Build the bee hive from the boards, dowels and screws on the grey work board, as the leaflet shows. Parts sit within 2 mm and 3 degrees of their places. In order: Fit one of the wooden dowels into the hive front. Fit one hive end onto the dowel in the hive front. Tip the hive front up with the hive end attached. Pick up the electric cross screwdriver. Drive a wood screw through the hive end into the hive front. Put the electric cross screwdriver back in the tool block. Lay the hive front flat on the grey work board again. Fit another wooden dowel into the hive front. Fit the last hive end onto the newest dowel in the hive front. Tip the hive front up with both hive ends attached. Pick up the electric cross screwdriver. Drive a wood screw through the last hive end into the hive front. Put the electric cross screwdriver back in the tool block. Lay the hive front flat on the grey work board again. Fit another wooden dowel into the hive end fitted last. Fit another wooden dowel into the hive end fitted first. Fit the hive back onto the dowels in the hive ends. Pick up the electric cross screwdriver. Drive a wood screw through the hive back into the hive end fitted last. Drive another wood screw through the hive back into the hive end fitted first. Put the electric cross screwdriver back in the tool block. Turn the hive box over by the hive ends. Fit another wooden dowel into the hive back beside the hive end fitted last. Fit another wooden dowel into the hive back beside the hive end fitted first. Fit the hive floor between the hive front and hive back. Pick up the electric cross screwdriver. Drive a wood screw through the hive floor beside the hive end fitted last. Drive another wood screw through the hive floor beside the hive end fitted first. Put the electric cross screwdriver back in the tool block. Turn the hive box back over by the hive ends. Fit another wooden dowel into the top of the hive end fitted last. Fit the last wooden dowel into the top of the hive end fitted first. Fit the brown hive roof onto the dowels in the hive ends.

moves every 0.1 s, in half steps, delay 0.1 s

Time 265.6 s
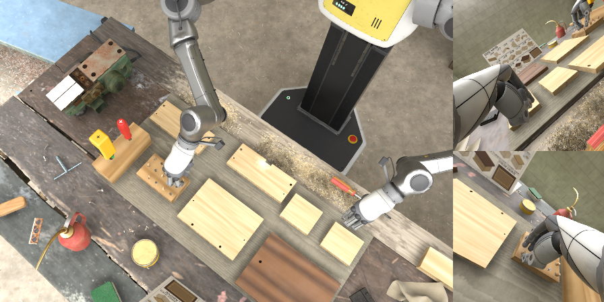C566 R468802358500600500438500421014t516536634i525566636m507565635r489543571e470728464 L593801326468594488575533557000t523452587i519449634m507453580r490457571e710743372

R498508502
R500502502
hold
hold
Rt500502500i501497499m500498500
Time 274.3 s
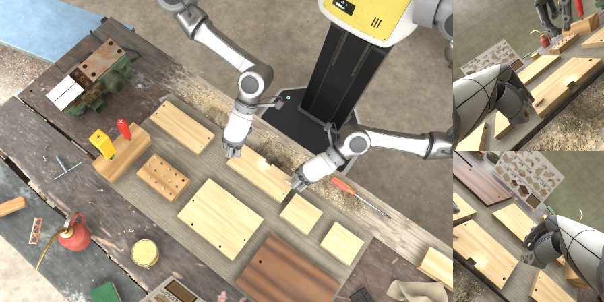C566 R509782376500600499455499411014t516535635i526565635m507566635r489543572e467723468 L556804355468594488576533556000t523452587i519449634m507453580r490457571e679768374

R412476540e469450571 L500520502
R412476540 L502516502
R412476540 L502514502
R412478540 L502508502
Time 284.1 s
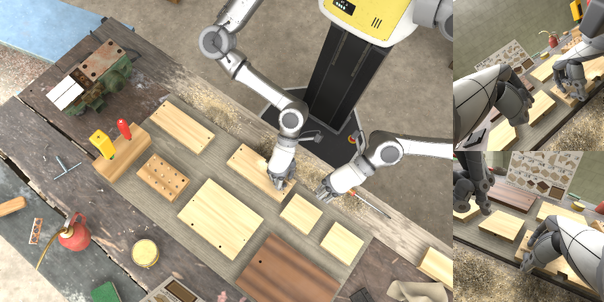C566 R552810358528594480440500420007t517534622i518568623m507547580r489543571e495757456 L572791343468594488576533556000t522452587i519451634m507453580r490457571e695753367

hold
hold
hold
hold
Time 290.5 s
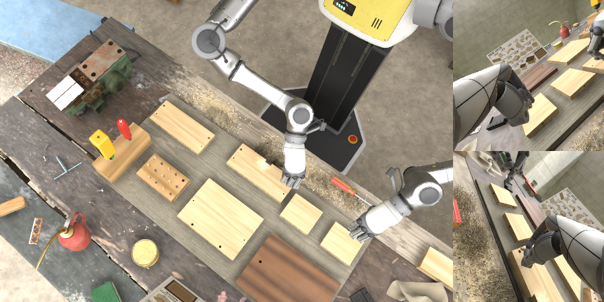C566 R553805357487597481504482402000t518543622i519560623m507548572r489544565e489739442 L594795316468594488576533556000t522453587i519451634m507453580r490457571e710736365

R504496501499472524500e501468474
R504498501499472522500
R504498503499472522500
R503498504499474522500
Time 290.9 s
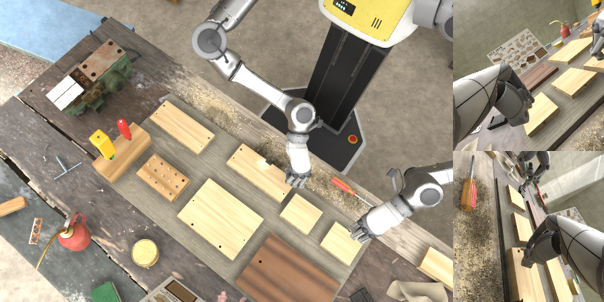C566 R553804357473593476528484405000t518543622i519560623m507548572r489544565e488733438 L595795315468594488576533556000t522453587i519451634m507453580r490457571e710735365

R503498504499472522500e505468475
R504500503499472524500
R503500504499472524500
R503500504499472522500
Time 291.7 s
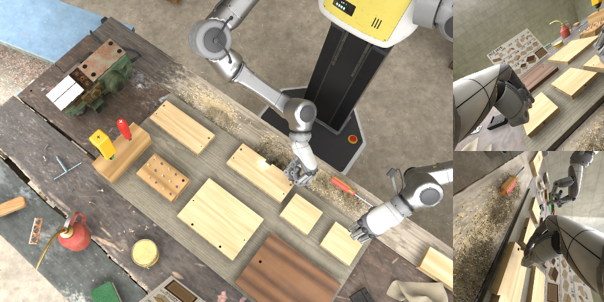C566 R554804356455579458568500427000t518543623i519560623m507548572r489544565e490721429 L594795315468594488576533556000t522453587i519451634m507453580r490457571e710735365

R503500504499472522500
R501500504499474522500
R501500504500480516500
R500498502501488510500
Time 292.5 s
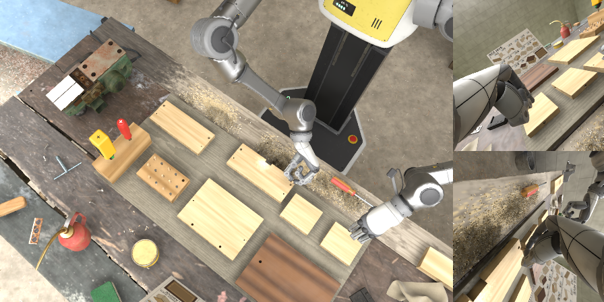C566 R555805356451569446583516446000t518543623i519560623m507548572r489544565e493713424 L595795315468594488576533556000t522453587i519451634m507453580r490457571e710735365

R499502504478486501500e482534529 L477498475
R497504506474484499500 L472496471i500498501
R497504504474482499500 L474496469
R497504504474482499500t499504498 L476498471
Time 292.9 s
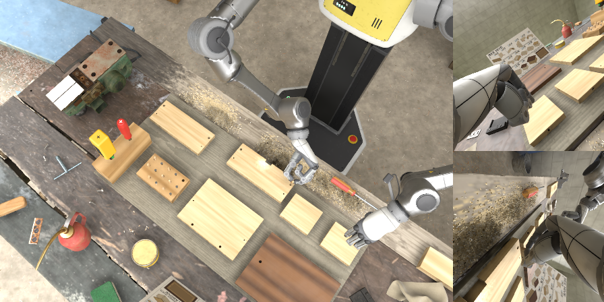C566 R555805356456561434587510451000t518543623i519560623m507548572r489544565e490719429 L591795311468594488576533556000t522452587i519450634m507453580r490457571e706736361

R497504506474482499500t500505498i501497499e485538536 L476496473i499499500
R497504506474482499500t500505498i501496499m500500499r500501499 L483496480
R497504504476482499500t500505498i501496498r500501498 L490496487
R497504504482486500500t500505498m500500498 L496498497
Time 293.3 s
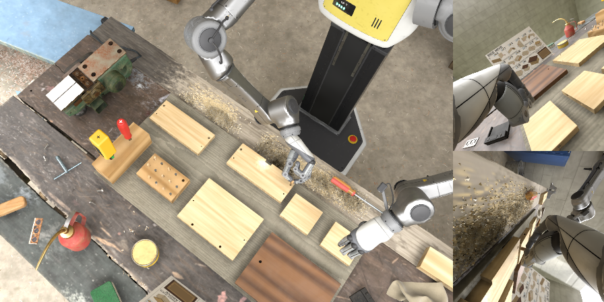C566 R555805356468545417593500464000t518543622i520560624m507548572r489545564e486729439 L586795304468594488576533556000t522452587i519450634m507453580r490457571e700735357

R499502504488492502500t499505498i500495498r500501498
Rt499504498i500496498
Rt499503499i500497499r500500501
Rt499503499m500500502r500499502
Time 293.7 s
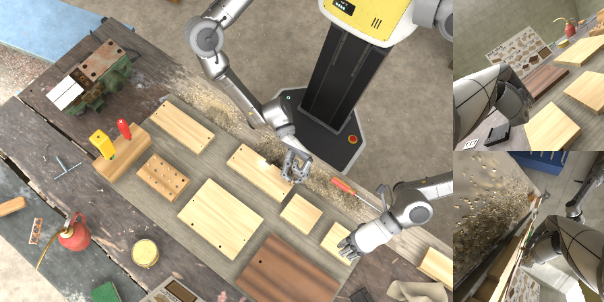C566 R554805356472538412595499469000t518543622i519560624m507548571r489546562e485731440 L585795303468594488576533556000t522452587i519450634m507453580r490457571e700736356

Rt499504499
Rt499504498
Rt499504498m500500501r500500501
Rt499503498m500500501
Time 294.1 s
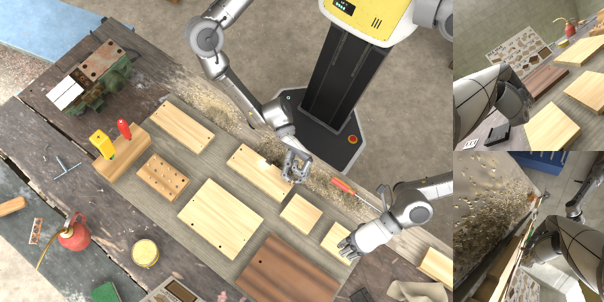C566 R554806356472538412595499469000t518543623i519560624m507548572r489545564e485731440 L585795303468594488576533556000t522452587i519450634m507453580r490457571e700736356

Rt499503499
R500498502t499504499
Rt499504499
Rt499504498
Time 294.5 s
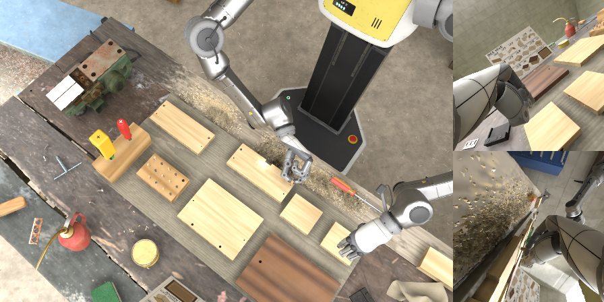C566 R554805356472538412595499469000t518543623i519560624m507547573r489545565e485731440 L585795303468594488576533556000t522452587i519450634m507453580r490457571e700736356

Rt499503498
Rt499503498
Rt499503499
Rt499504499
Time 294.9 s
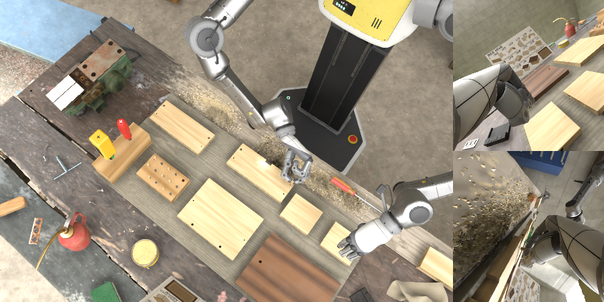C566 R554805356472538412595499469000t518543622i519560624m507547573r489545565e485731440 L585795303468594488576533556000t522452587i519450634m507453580r490457571e700736356

Rt499504499
R501500504t499504498
R501502504t499503498
R501502504t499503498
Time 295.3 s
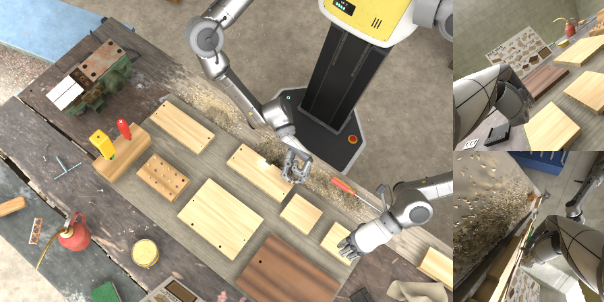C566 R554806356472538412595499469000t518543623i519560624m507547573r489545565e485731440 L585795303468594488576533556000t522452587i519450634m507453580r490457571e700736356

R501500504t499504499
R501500504t499504499
Rt499504499
Rt499503498
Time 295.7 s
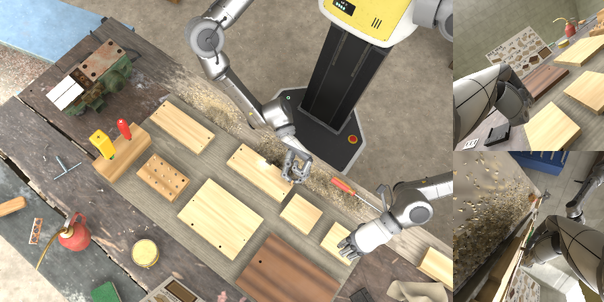C566 R555806356472538412595499469000t518543623i519560624m507547573r489545565e486732440 L585795303468594488576533556000t522452587i519450634m507453580r490457571e700736356

Rt499503498
Rt499503498
Rt499504499
Rt499504499
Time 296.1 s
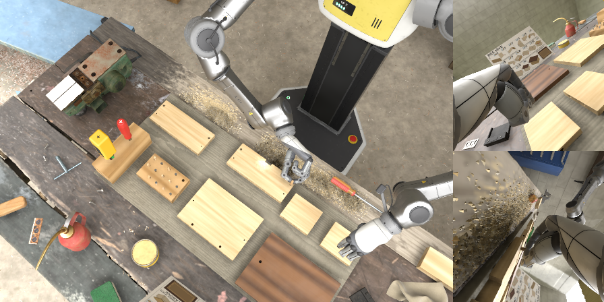C566 R555806356472538412595499469000t518543622i519560624m507547573r489545565e486732440 L585795303468594488576533556000t522452587i519450634m507453580r490457571e700736356

Rt499504499
R500500502t499504498
R500502502t499503498
R501502504t499503498
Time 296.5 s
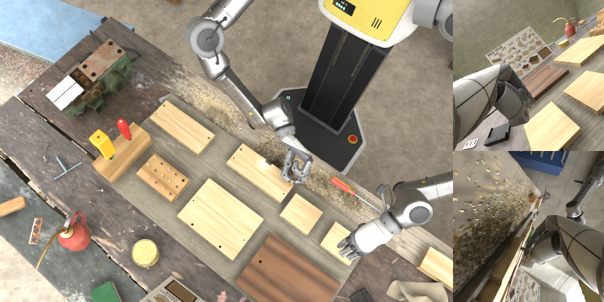C566 R555807356472538412595499469000t518543623i519560624m507547573r489545565e486732440 L585795303468594488576533556000t522452587i519450634m507453580r490457571e700736356

R500502502t499503499
R498504502t499504499
Rt499504499
Rt499504498
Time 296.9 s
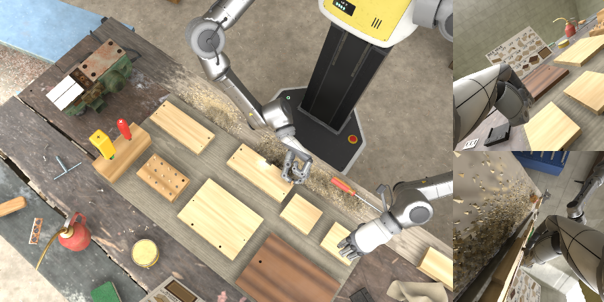C566 R555808356472538412595499469000t518543623i519560624m507547573r489545565e486733441 L585795303468594488576533556000t522452587i519450634m507453580r490457571e700736356

Rt499504498
Rt499503498
R500498502t499504499
Rt499504499
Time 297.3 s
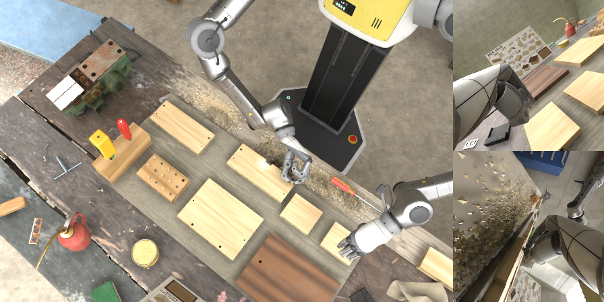C566 R555808356472538412595499469000t518543622i519560624m507547573r489545565e486733441 L585795303468594488576533556000t522452587i519450634m507453580r490457571e700736356

Rt499504499
Rt499503498i501496498
hold
hold
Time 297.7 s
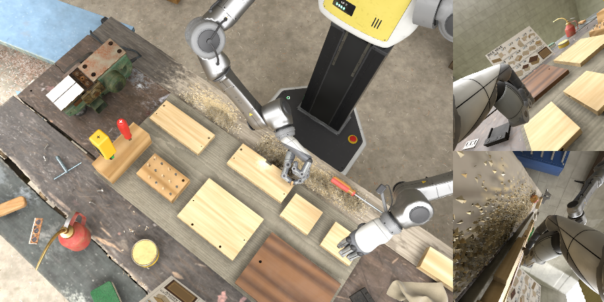C566 R555808356472538412595499469000t518543623i519560624m507547573r489545565e486733441 L585795303468594488576533556000t522452587i519450634m507453580r490457571e700736356

Rt500502499i500498499
Rt500501500i499500500
Rt500500501i500501500
Rt500499500i500501500
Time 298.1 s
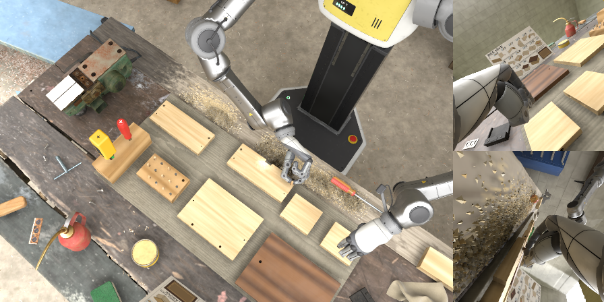C566 R555808356472538412595499469000t518542622i519560624m507548573r489545565e486733440 L585795303468594488576533556000t522452587i519450634m507453580r490457571e700736356

Ri500502500
Rt500498500
Rt499495500i499505500m500500501r500500501
Rt499492500i499507500m500500502r500499503
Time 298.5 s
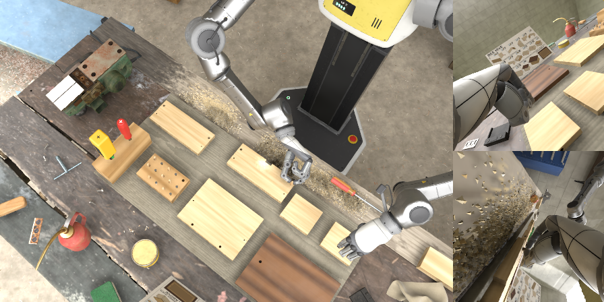C566 R555808356472538412595499469000t518541623i519562624m507548573r489545565e486733441 L585795303468594488576533556000t522452587i519450634m507453580r490457571e700736356

Rt499491500i499508500m500500502r500499505
Ri499504500m500500502
Ri500502500m500499505r500499503
hold
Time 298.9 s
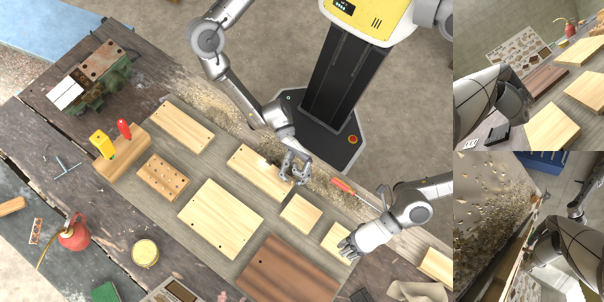C566 R555808356472538412595499469010t517532623i518570624m507547576r489544570e486733441 L585795303468594488576533556000t522452587i519450634m507453580r490457571e700736356

R501494508m500500502
R504486518m499500501r500500501
R508468527e486482504
R508440529m500500501e480464501
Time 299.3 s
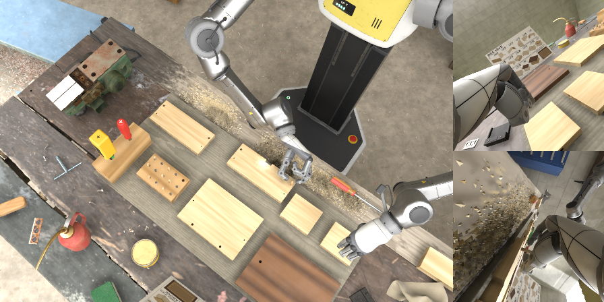C566 R555807358472538412595499469011t517532623i518570624m507547579r489543571e485732441 L585795303468594488576533556000t522452587i519450634m507453580r490457571e700736356

R499426526499504496500e472456506 L492498517
R481438525503512490500 L473498552
R463456523506520483500 L454498581e483540512
R453470522507526479500 L447496592e478544513
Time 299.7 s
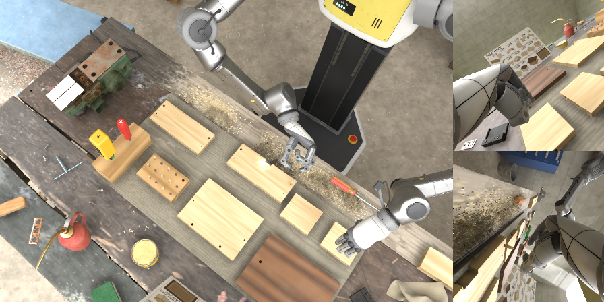C566 R554794363470541414594496465011t517532623i518570624m507547580r489543571e480725443 L583795308468594488576533556000t522452587i519450634m507453580r490457571e699738358

R448480521509528479500 L447498592e472548516
R448484519509528479500 L449500591e466552519
R448484517507528477500 L449500591e462552517
R448484519507528479500 L449498591e456552518
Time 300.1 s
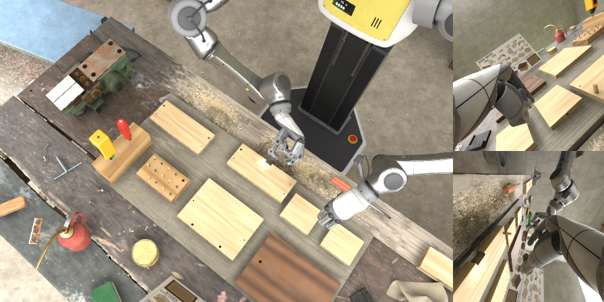C566 R542789368460554426581483444011t517532623i518570624m507547580r489543571e472723454 L570795330468594488576533557000t522452587i519450634m507453580r490457571e692752363

R446484519509528479500 L447498590e450554521
R446484519509528479500 L447500592500500500500e445554523
R446484517509528479500 L454504583e449548525
R446484517509528479500 L469518557
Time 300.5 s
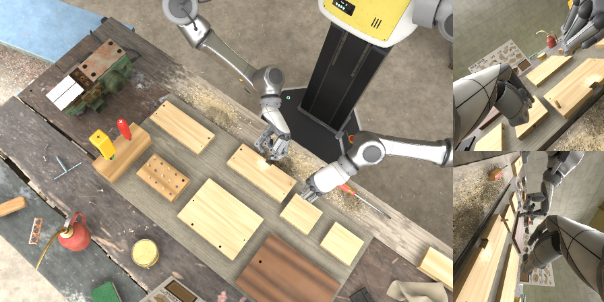C566 R531787372456565437566476429011t516532623i518570624m507547580r489543571e468721460 L560795347468594488575533557000t522452587i519450634m507453580r490457571e684761367

R446482519509528477500e481480537 L482530533
R446484519509528479500e480476535 L494530515
R448484517509526479500e484476532 L499526506
R447484515509528479500e484476532 L502524502
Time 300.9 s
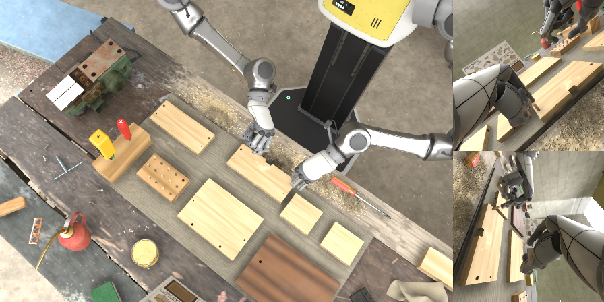C566 R517784377457578454543472414011t516532623i518570624m507547580r489543571e463715471 L555801356468594488576533556000t522452587i519450634m507453580r490457571e679768373

R446482517509528479500e486474532 L502522502
R444484517509528479500e484470534 L502526500
R444484517509528479500e486468532 L502530500
R444484515509528479500e488470532 L504532497
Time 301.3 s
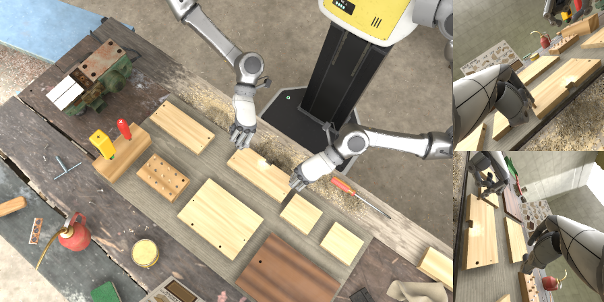C566 R507781380463586466522473406011t516532623i518570624m507547580r489543571e460710476 L555804356467594488575534556000t522452587i519451634m507453580r490457571e679769374

R445486513509528479500e488464530 L501518496
R446484517509528479500 L502500500
R446482519509528479500 L502484502
R444484519509526479500 L502458502i499497501
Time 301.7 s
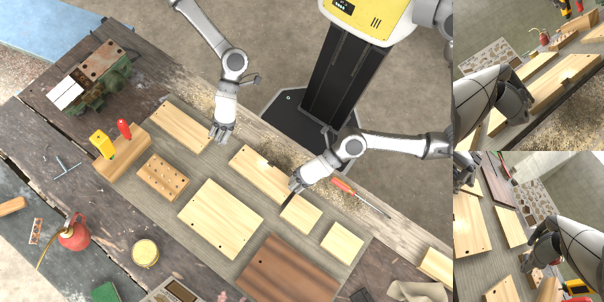C566 R493778385474595481494479402011t516532623i518570624m507547580r489543571e458701485 L555808355468594488576533557000t522453587i519451634m507453580r490457571e679769375

R444484517511526478500 L509440495i500498501
R444484517511528478500 L530436480
R444484517509528479500e496460517 L542444470
R444484517509528479500 L537462473
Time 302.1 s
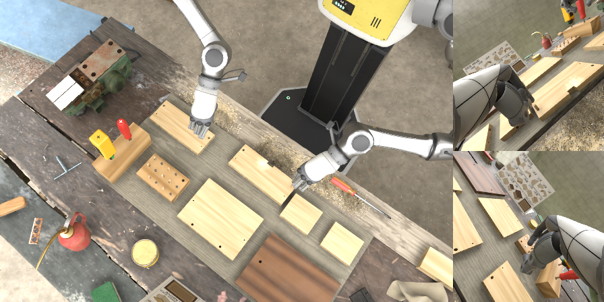C566 R481776389488599493471490405011t516532623i518570624m507547580r489543571e457693491 L559796352468594488576533557000t523452587i519449634m507453580r490457571e684763369

R450484517510524481500 L522480485e518472482
R465490513506516487500 L509490495
R481494509503510494500
hold
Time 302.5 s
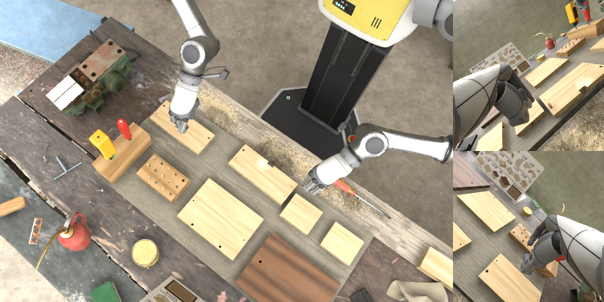C566 R472773392500600499456499410011t516532623i518570624m507547580r489543571e457687494 L563792349468594488576533556000t523452587i519449634m507453580r490457571e687759367

hold
hold
hold
hold
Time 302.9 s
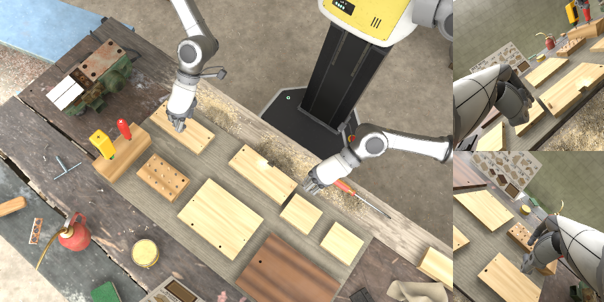C566 R472773392501600499455500411011t516532623i518570624m507547580r489543571e456687494 L563792349468594488576533557000t523452587i519449634m507453580r490457571e687759367

R502500502 L504500499
hold
hold
hold
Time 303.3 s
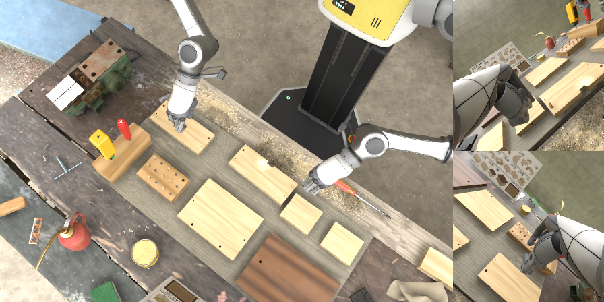C566 R472773392501600500455500410011t516532623i518570624m507547580r489543571e456687493 L563792349468594488576533557000t523452587i519449634m507453580r490457571e687759367

Lt500500501i499498501
Lt499499511i499485504m500500508r500501503
Lt495513536i500467505m499494528r499501520
Lt489540546i501451502m499468549r498478550
Lt488553534i504455497m501444544r497450556
Lt492543513i503475497m502447527r499436538
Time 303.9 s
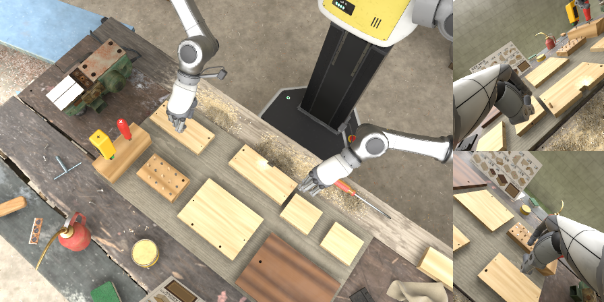C566 R472773392501600500455500410011t516532623i518570624m507547580r489543571e456687493 L563792349468594488576533557035t515474630i520408639m506438621r488450609e687759367

Lt496524499i504486497m500464507r501450511
Lt499510498i504492498m500483500r502477500
Lr501489498
Rt500501500i499502501m500500501
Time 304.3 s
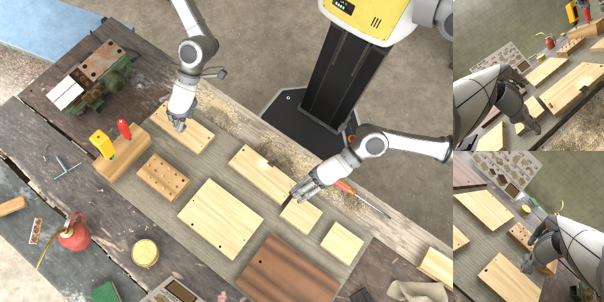C566 R472773392501600499455500410011t516532623i518570624m507547580r489543571e456687493 L563792349468594488576533557104t509509633i524389635m507389636r488391632e687759367

Rt502513502i499519505m499501513r500499504 Li500499500r500497499
Rt507541499i499548503m497523544r499504528
Rt511559488i507570488m496576552r495543556
Rt511556479i511562477m498610520r492600539
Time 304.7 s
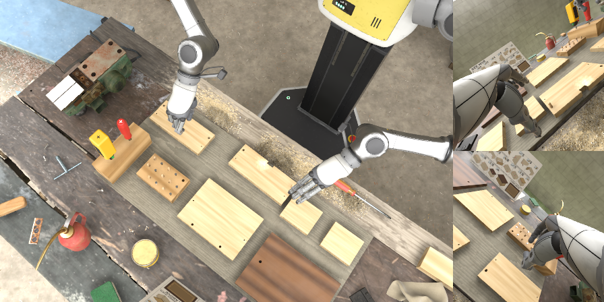C566 R472773392501600500455500410008t520555626i517603630m505555611r489543589e456687493 L563792349468594488576533557104t509510633i525389635m507387635r488387631e687759367

Rt508535480i509536479m501591490r493607504
Rt504516487i506513489r497572476
Ri502502498
Rt500497500i496483516m499485510r500500499
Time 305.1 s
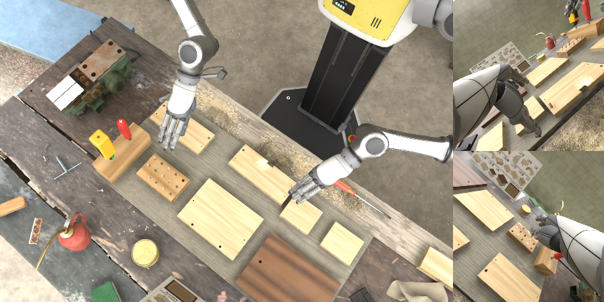C566 R472773392501600499456500410039t529600605i527653607m505658618r481650612e456687493 L563792349468594488576533557104t509510633i525389635m507387635r488387631e687759367

Rt497483500i490448530m499438519r501464521
Rt495464492i491415528m500398491r505410513
Rt494454485i496418511m502409456r508397469
Rt495463483i500450500m504451450r507429447
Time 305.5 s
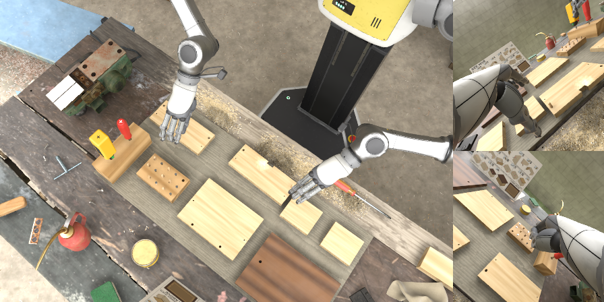C566 R472773392501600500455500410000t527587604i518606636m502596634r483614628e456687493 L563792349468594488576533557104t509510633i525389635m507387635r488387631e687759367

Rt499484485i501477497
Rm500497492
Rt500498499i500496499m500500495r500500493
R516500496498500500500t500498498 L502500498500510502500t500498501r500502500
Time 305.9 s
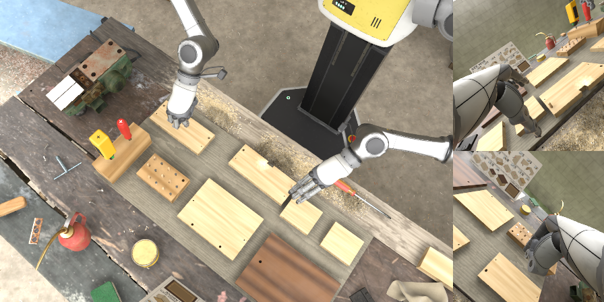C566 R472773392501600499455500410000t523550589i518557636m506547584r490543576e456687493 L563792349468594488576533557104t509510633i525389635m507387635r488387631e687759367

R551500485492498501500 L505502489499532508500i500501500m500502500
R582498477486496504500 L509502479500552512500i500501500
R593500474482496504500i500499500e504550465 L511502476502560514500i500499500
R593500474482496502500e507552459 L509502477502560516500
